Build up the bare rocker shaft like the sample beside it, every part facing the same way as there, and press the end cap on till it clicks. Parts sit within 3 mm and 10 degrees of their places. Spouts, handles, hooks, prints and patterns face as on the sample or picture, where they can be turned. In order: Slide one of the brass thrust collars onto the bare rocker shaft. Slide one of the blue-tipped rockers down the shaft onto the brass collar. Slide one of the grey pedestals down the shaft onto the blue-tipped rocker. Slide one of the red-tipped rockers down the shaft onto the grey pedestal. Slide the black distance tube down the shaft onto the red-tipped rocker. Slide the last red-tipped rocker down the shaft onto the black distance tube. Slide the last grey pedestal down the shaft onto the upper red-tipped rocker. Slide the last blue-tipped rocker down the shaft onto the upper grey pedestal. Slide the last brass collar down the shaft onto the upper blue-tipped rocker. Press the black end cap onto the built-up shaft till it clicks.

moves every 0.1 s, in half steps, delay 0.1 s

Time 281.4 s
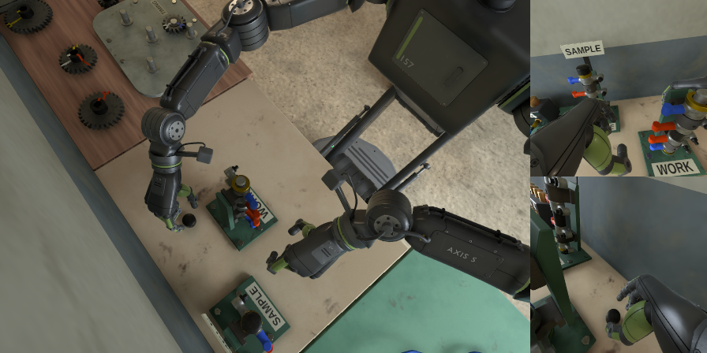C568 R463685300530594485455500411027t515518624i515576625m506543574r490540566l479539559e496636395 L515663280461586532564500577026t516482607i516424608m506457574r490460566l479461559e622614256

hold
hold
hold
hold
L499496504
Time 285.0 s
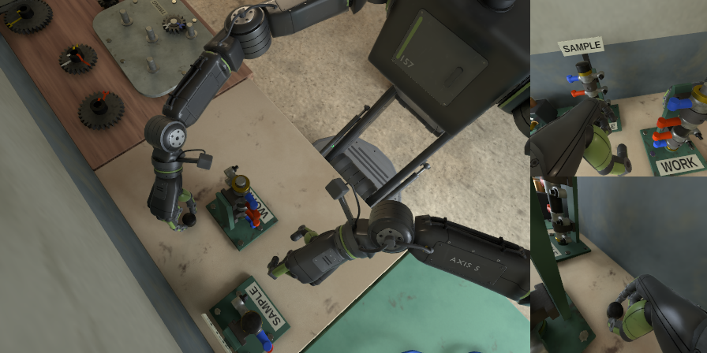C568 R462692300530594485455500411014t515526624i515567625m506543564r490540558l479540552e498640394 L515665279462586533566500575026t516482607i516424608m506457574r490460566l479461560e623615256

R514422515500514500500 L502498502
R522412522500522500500m500501500r500502499l500501499
R525404527500528500500
R529400528500530500500
R529398528500530500500e490438543
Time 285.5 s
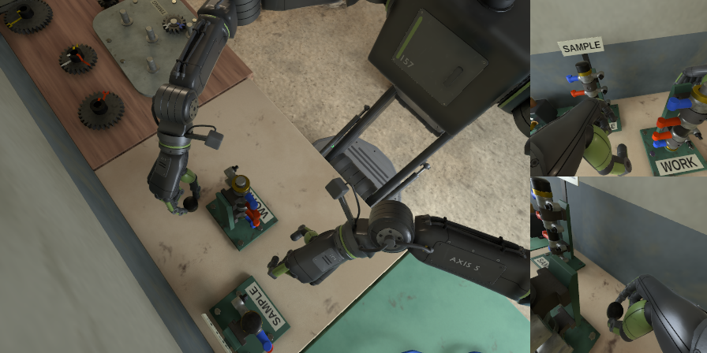C568 R466674304527594481442500418015t515526624i516567625m506545563r490542556l478542551e492628406 L515665279462586533566500575026t516482607i516424608m506457574r490460566l479461560e623615256

R530400526500530500500e496440534
R529400528500530498500e499444526
R532400524500530498500e503444517
R535400521500532500500e506440509
R545408510500534500500
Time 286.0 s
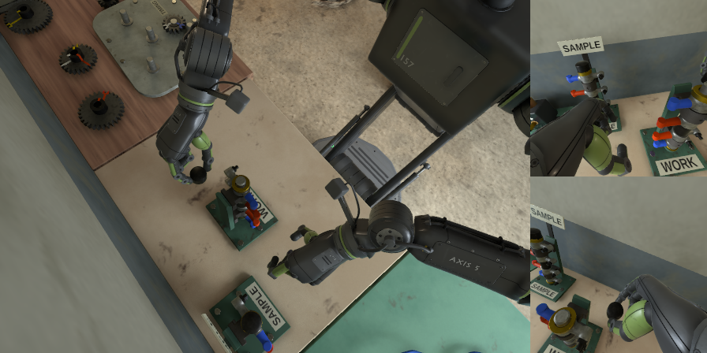C568 R474644311520594473420500440015t515526624i516567625m506545563r490543556l478542551e491612416 L515665279462586533566500575026t516482607i516424608m506457574r490460566l479461560e623615256

R556420494500536498500
R568446476500532498500
R572474463500528500500
R565500467500520500500
R548516482500510500500
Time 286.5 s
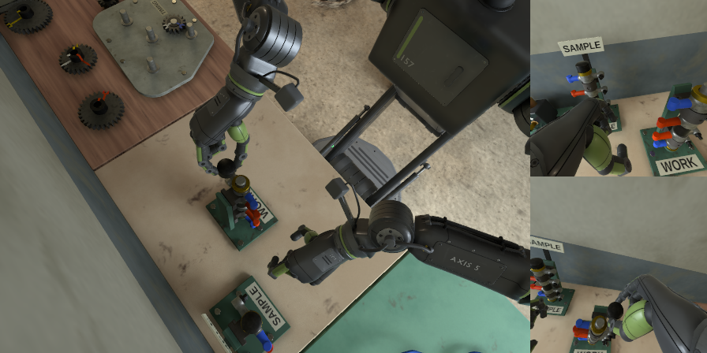C568 R490630306511594468406500466015t515526624i516567625m506545563r490543556l478542551e494600407 L515665279462586533566500575026t516482607i516424608m506457574r490460566l479461560e623615256

R527518499500504500500
R511510504
hold
hold
hold
hold
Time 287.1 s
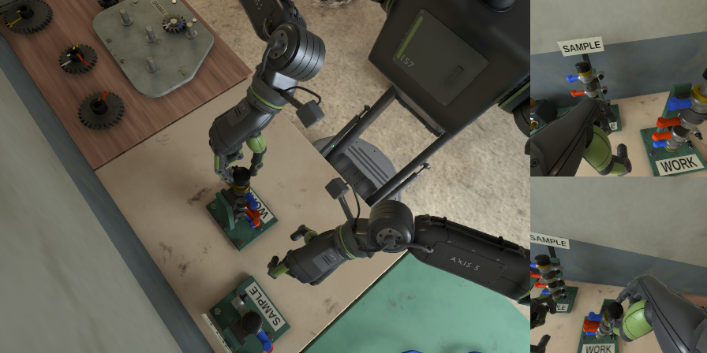C568 R495633305511594468405500469015t515526624i516567625m506545563r490543556l478542551e495600403 L515665279462586533566500575026t516482607i516424608m506457574r490460566l479461560e623615256

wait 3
R500504502t503514496i501488497
R498510502
R498514502
R500514502
R502514502e500500500
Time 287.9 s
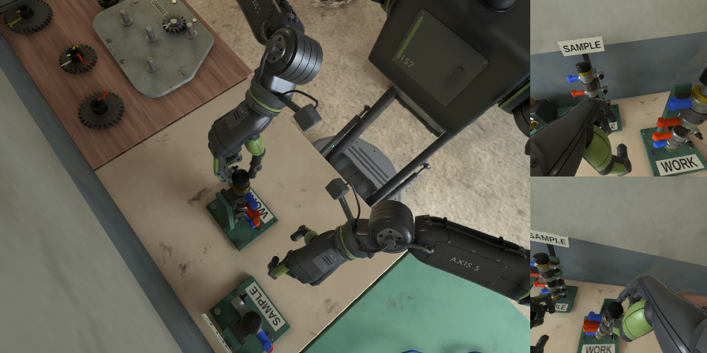C568 R494636305511594468405500469015t516526624i515567625m506545563r490543556l478542551e495601403 L515665279462586533566500575026t516482607i516424608m506457574r490460566l479461560e623615256

R501514504
R500508502500500500500
R500504502
Rt500514497
hold
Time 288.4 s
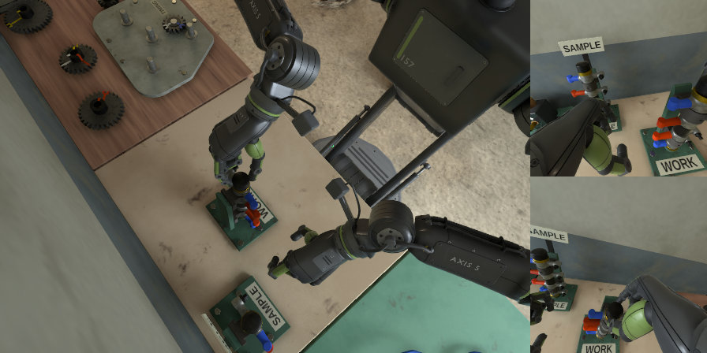C568 R495639305511594468405500468015t517526624i515567625m506545563r490543556l478542551e495601403 L515665279462586533566500575026t516482607i516424608m506457574r490460566l479461560e623615256

hold
Rt501523493i504479493l500500501
R502502500t502534486i506468486
R502510500t502535486i505467486
R502518498t503535485i505467485
R502522498
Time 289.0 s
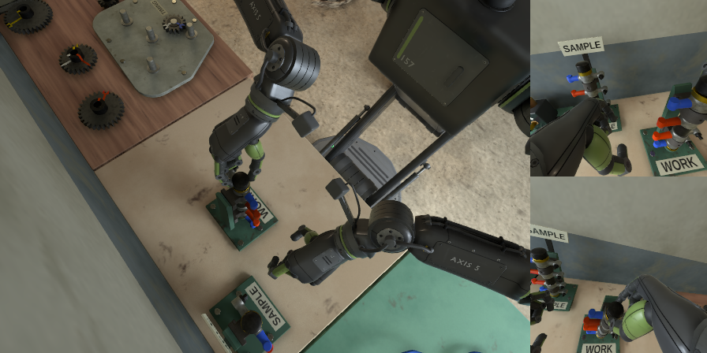C568 R495639305511594468405500469013t515528624i516566625m506545563r490543556l478542551e495602403 L515665279462586533566500575026t516482607i516424608m506457574r490460566l479461560e623615256

R503530496t504534486
R503532494
R503536494
hold
R503530496
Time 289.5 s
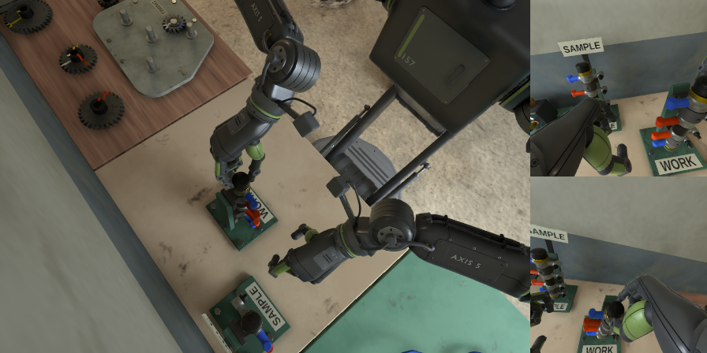C568 R495640305510594466405499469013t515528623i517565625m506545563r490543556l478542551e494603403 L515664280462586533566501575026t516482607i516424608m506457574r490460566l479461560e623615256

R502514498
R502502500t503526491i503475490
R502494502t501509498i501491498
R501490504t500499500i500501500
R502490502t500497500i499503500
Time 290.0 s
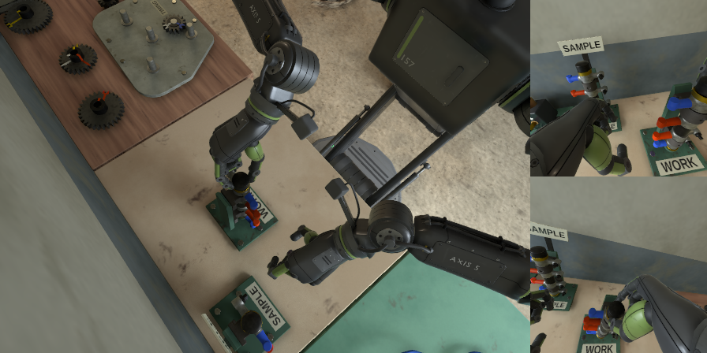C568 R494641305511594468405500469014t515527624i518565625m506545563r490543556l478542551e495603403 L515665279462586533566500575026t516482607i516424608m506457574r490460566l479461560e623615256

Rt500497499i500504500
Ri500503500
Ri500501500
Rt500498500i499500500m500499503r500499502l500500501
Rt501498501i499501500m500499507r500499504l501497503
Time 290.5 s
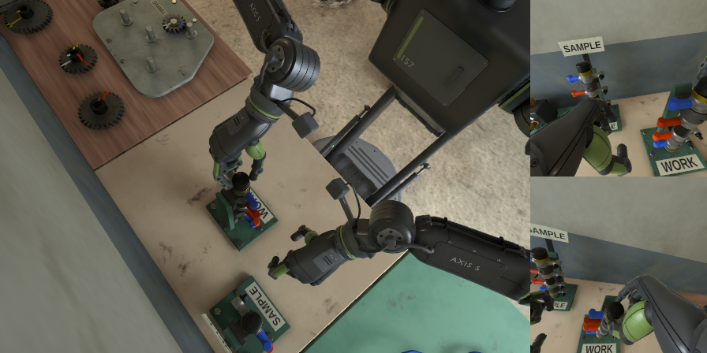C568 R495640305511594468405500469020t514523623i517570625m506545563r490543556l478542551e495602403 L515665279462586533566500575026t516482607i516424608m506457574r490460566l479461560e623615256

R502498502t501503501i498498500m500499511r500498510l501497508
Rt501503501
Rt500504501
Rt500504500i500497500
Rt500505500
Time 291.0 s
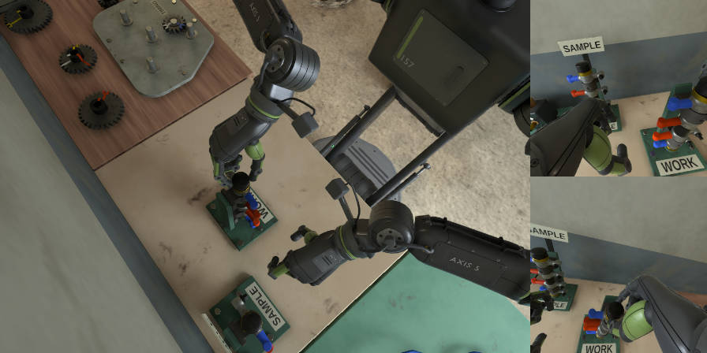C568 R495640305511594468405500469017t515524625i515568625m506544574r490540566l479539559e495602403 L515665279462586533566500575026t516482607i516424608m506457574r490460566l479461560e623615256

Rt500502499i500499500
Rt500502499m500500499r500500499l500500499
R502496502m500500498r500500498
R502494502l500501498
R502490502m500500498r500500498
R500488502t500502500
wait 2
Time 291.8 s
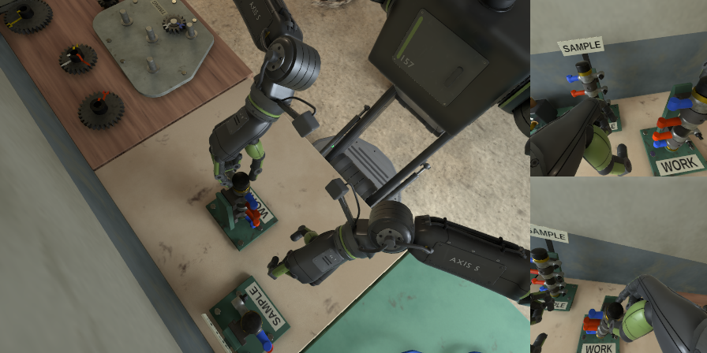C568 R495639305511594468405500469017t515525624i515569625m506544572r490541564l478540558e495602403 L515665279462586533566500575026t516482607i516424608m506457574r490460566l479461560e623615256

hold
R501482504i500499500 Lt499505503i499495503
R502466509t500501500 Lt500509511i499486515
R509462526t500499500i500501500 Lt500517517i499479517
R516468548t500487500i500512500m500500501r500500501l500500501e499480536 Lt499517514
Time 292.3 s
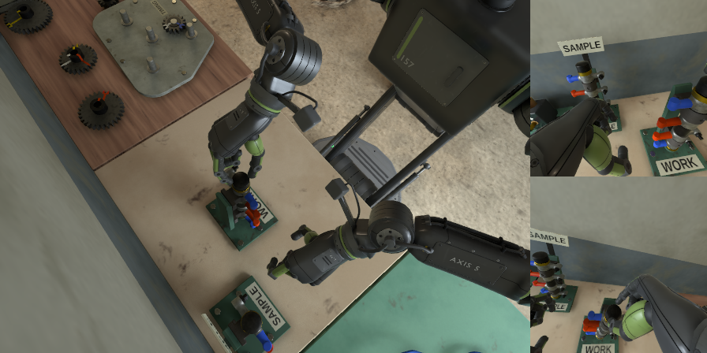C568 R495635305511594468405500468015t515526624i515568625m506544571r490541564l478540557e495600404 L515665279462586533566500575033t515486611i515418614m506457574r490460566l479461560e623615256

R521468571t500476500i500524500m500500502r500500502 Lt500512507
R525466586t500472500i500527500 Lt500507501i500499500
R525468586i500519500m500500502l501500501 Lt500503500
R524472578
R520478559
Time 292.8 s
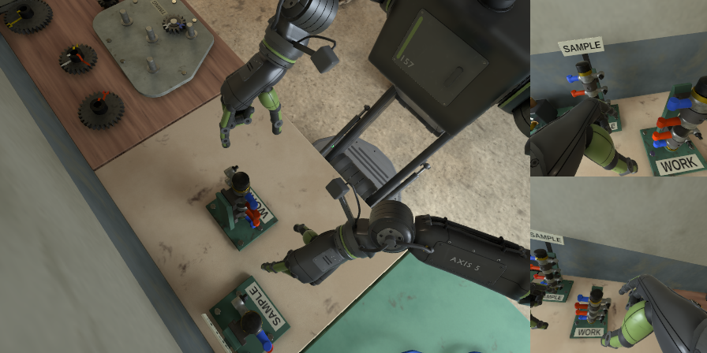C568 R499627321510594468405500469053t515501625i515594626m506544573r490541565l478540558e494597419 L515665279462586533566500575059t516503625i515402626m506457574r490460566l479461560e623615256

R513484539l500499501
R507490520
R505496507
hold
hold
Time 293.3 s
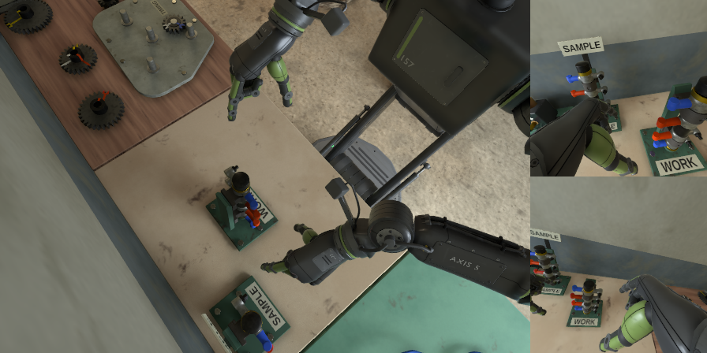C568 R503623332511594468405500469062t515495625i515598626m506544574r490541566l479539560e495596426 L515665279462586533566500575060t515505624i515402625m506457574r490460566l479461560e623615256

hold
hold
hold
hold
hold
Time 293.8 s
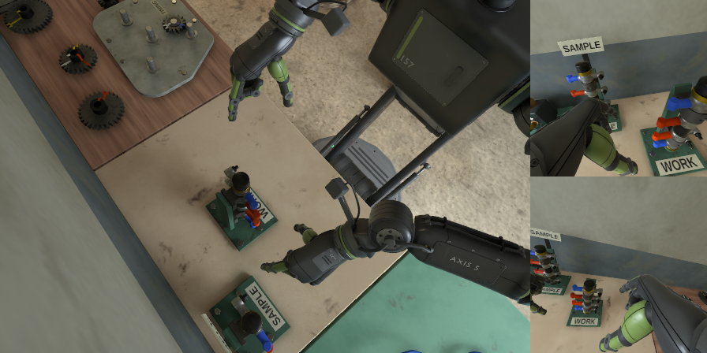C568 R503623332511594468405500469062t515495625i515598626m506544574r490541566l479539560e495596426 L515665279462586533566500575060t515505624i515402625m506457574r490460566l479461560e623615256

hold
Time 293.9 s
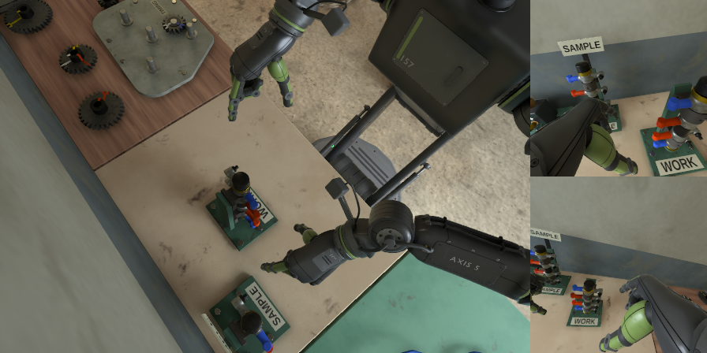C568 R503623332511594468405500469062t515495625i515598626m506544574r490541566l479539560e495596426 L515665279462586533566500575060t515505624i515402625m506457574r490460566l479461560e623615256

hold
hold
R502498502
done
